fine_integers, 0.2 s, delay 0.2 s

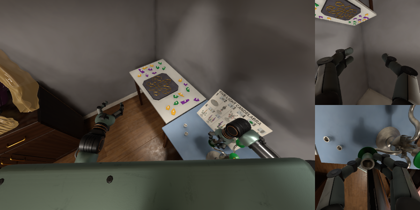R 275 -366 996, -2 0 -100, -77 -64 2, 25, tips 0 -22 146, 12 21 146, -12 19 146. L 451 243 1176, 96 -8 -25, 13 98 17, 68, tips 0 43 146, 12 -41 147, -12 -42 147. Base. Camera 120 -2 1683, 54 -1 -84, -2 -100 0
27531,-36622,99581,28366,-13312,-371,2523,0,-2228,14582,1152,2096,14645,-1151,1916,14565,45055,24305,117634,2383,18113,681,6755,0,4319,14558,1151,-4110,14683,-1152,-4181,14699,0,0,0

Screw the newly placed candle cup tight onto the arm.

27520,-36661,99562,31389,-965,-437,3155,0,-2546,14488,1152,2400,14647,-1151,2224,14573,45043,24278,117646,2380,18109,678,6784,0,4354,14554,1151,-4143,14685,-1152,-4213,14701,-3,9,1
